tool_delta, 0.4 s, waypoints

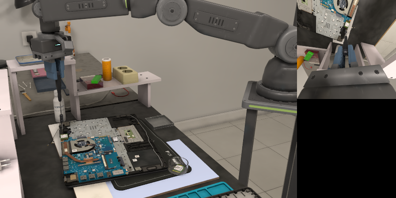R -266 262 868, 0 100 0, -65 0 -76, 13. Camera 477, 0 36 93, 100 0 0

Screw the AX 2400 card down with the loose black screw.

R502504499500500397494
